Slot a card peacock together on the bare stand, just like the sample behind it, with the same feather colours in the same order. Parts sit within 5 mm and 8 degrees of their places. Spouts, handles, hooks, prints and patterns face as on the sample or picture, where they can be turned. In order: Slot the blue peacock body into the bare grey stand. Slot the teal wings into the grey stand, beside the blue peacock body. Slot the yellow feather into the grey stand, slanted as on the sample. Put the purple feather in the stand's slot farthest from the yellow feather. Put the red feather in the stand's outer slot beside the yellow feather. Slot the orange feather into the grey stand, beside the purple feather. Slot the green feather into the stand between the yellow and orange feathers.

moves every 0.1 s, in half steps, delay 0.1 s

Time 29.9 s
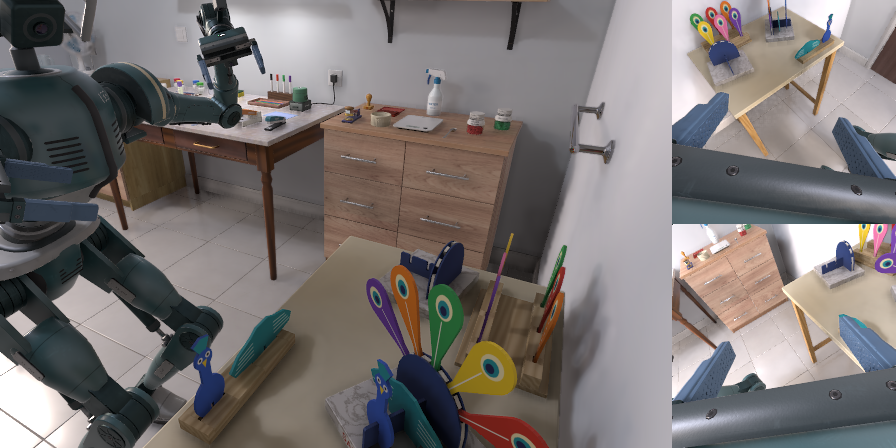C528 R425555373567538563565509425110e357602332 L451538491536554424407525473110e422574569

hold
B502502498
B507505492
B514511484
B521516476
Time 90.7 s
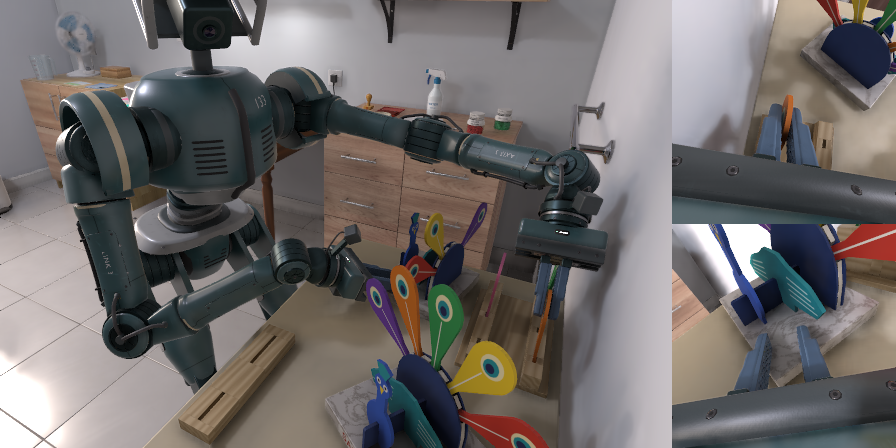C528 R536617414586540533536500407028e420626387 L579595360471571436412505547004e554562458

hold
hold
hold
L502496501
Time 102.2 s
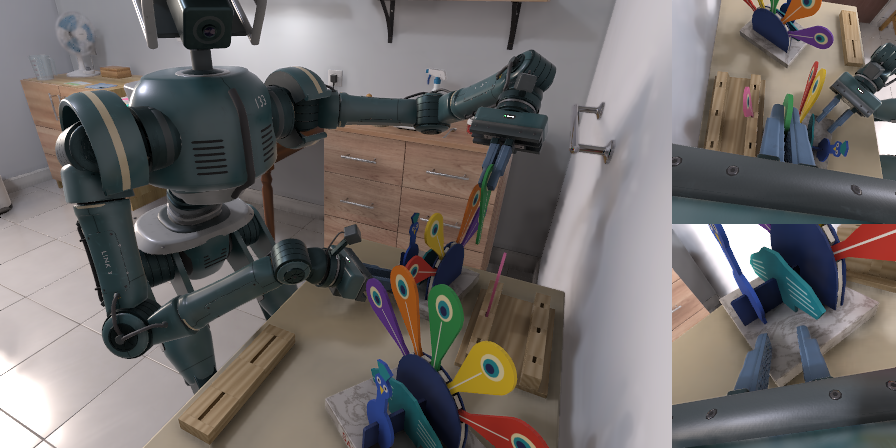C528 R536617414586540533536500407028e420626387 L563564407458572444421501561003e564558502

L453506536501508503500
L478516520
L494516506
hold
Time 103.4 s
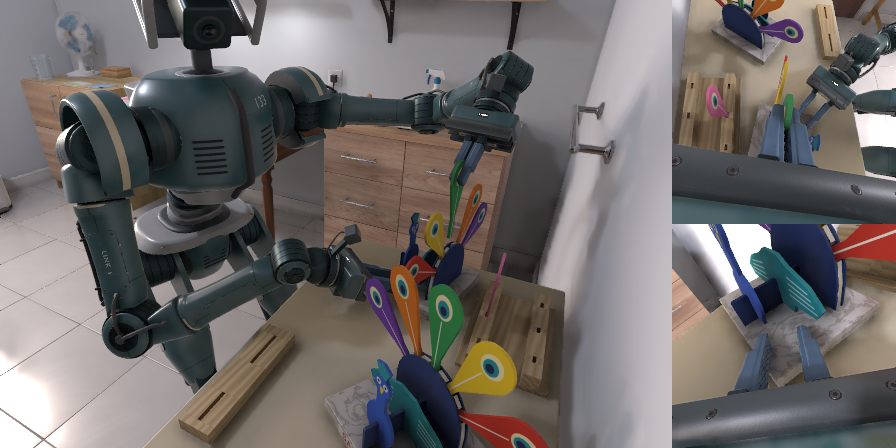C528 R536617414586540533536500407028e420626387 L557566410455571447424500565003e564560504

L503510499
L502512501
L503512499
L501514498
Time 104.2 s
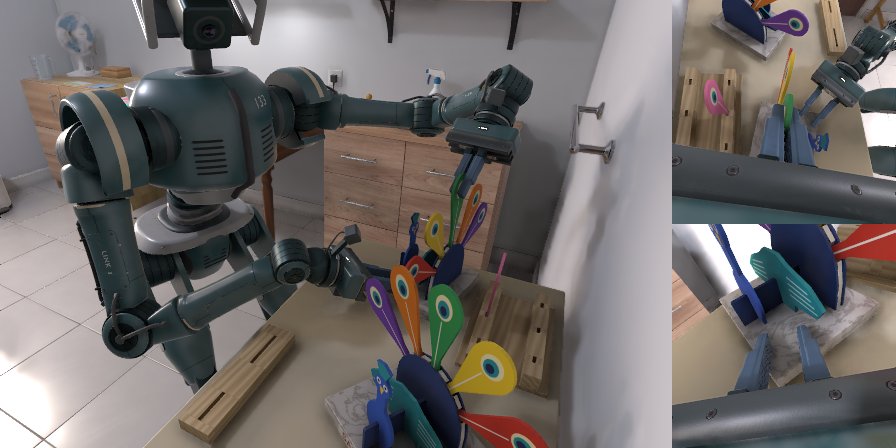C528 R536617414586540533536500407028e420626387 L558573410455571447424500565003e563562506

L501520498
L503520499
L502518501
L502514501
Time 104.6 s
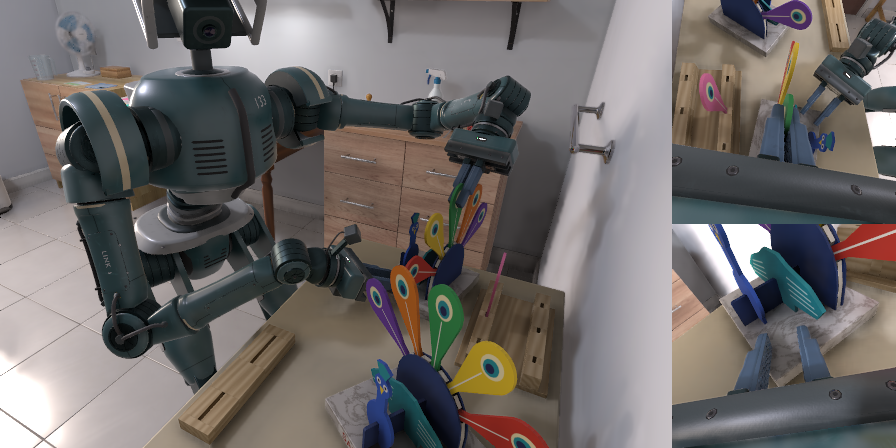C528 R536617414586540533536500407028e420626387 L558577410455571447424500565003e563564507

hold
L501508498
hold
hold
L503502499500500500500
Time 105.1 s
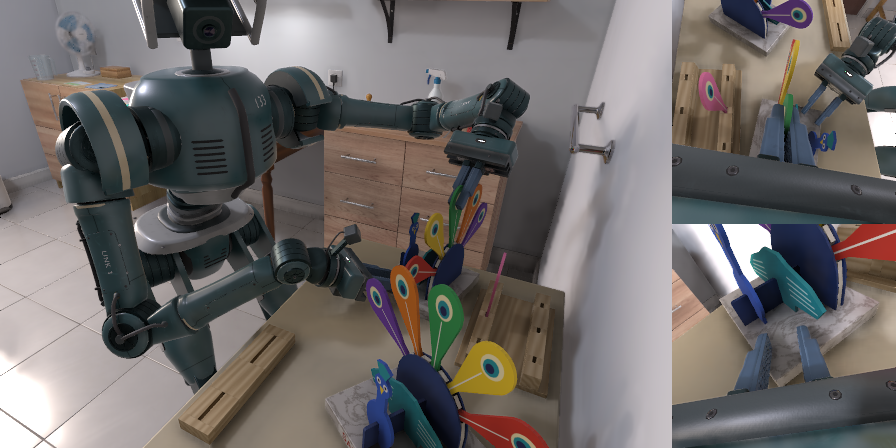C528 R536617414586540533536500407028e420626387 L558577410455571446424501565003e563564507

hold
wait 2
R494500498499500504508 L500502500500500500513
R485480495499500502500 L500500500500500500519
R466460488 L503496503502500501500
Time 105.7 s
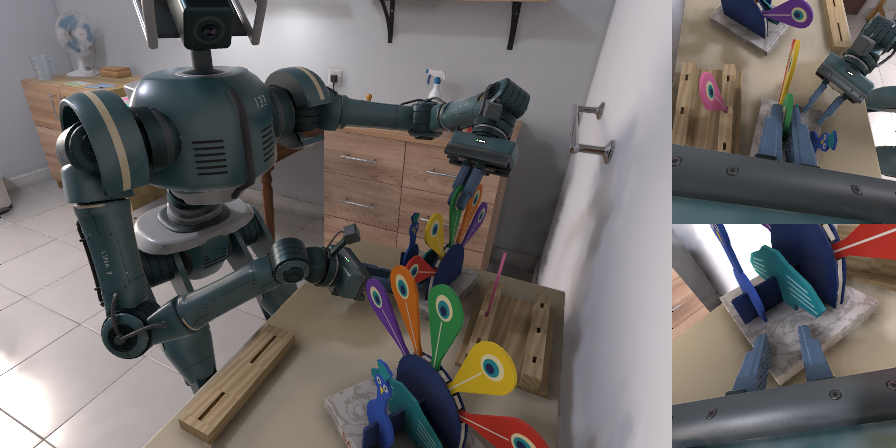C528 R535617413585540532536500407035e420626387 L558577410455571446424501565010e563564507

R445450480499500502500 L507488509
R440450478 L516476521
R443450481499500502500 L525462530500500500514
R458462487 L535444532
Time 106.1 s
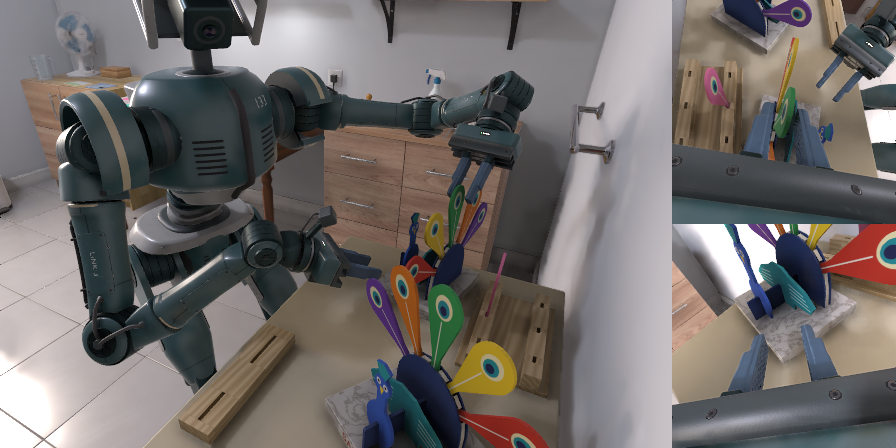C528 R524606409585541532535500406036e415625382 L560573413455571447424500565026e563563508

R476476491 L540434531
R489490496 L522438523
L502450511
L499464508
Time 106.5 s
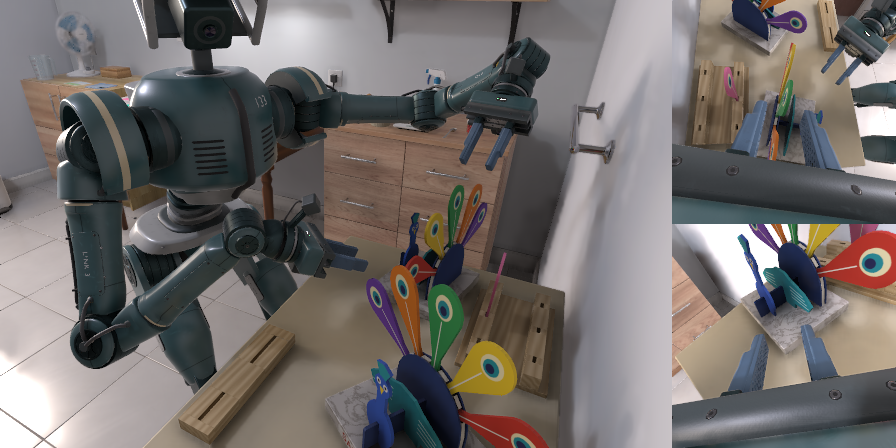C528 R519602407585542532535500406036e412623379 L566559419455571447424500565036e563557507

R503500499 L505476510
L504488508
hold
hold
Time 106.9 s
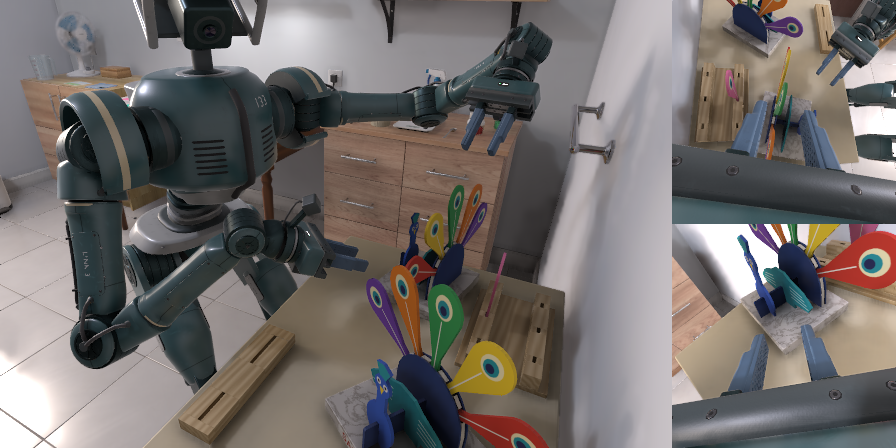C528 R519602407585542532535500406036e412623379 L567555420455571447424500565036e563555507

hold
hold
hold
L500500500
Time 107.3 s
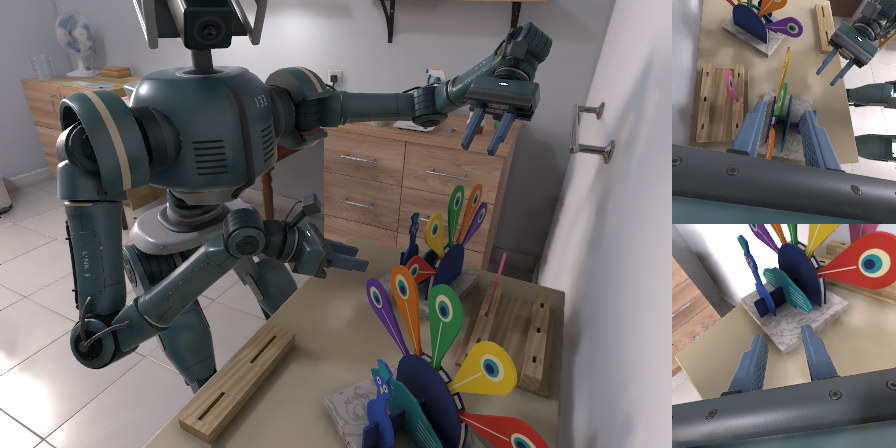C528 R519602407585542532535500406036e412623379 L567555420455571447424500565036e563555507

hold
hold
hold
hold
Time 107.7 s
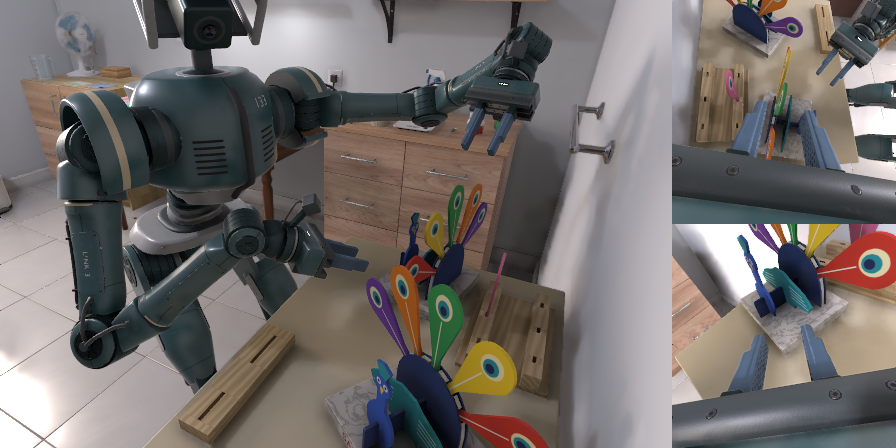C528 R519602407585542532535500406036e412623379 L567555420455571447424500565036e563555507

done
